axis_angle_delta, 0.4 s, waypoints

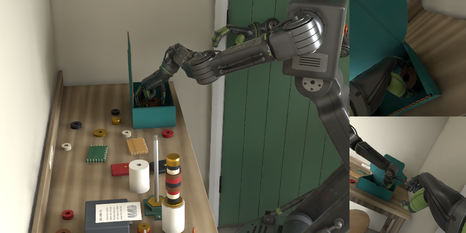R 377 -196 192, 53 48 -70, 65 30 70, 36, tips 15 21 124, 21 73 125, 4 72 125, -12 73 122, -27 75 109. L 593 3 19, 0 0 -100, -91 -42 0, 65, tips 15 -7 124, 24 -87 126, 6 -88 125, -10 -43 56, -22 -42 51. Base. Camera -95 1810 933, 28 -85 -45, -95 -31 0

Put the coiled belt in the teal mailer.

right position: 0.0 0.0 0.0; rotation: -0.99 -0.05 -0.09 0.1; gripper: 3.6; thumb: 0.0 0.0 0.0; index: 0.0 0.0 0.0; middle: 0.0 -0.1 0.0; ring: 0.0 0.0 0.0; little: 0.0 0.0 0.0
left position: 0.0 0.1 -0.1; gripper: 8.0; thumb: 0.0 0.8 0.0; index: 0.0 -0.6 0.0; middle: 0.0 -0.8 0.0; ring: 0.0 0.2 0.4; little: 0.0 0.1 0.3
base: 0.0 0.0 0.0
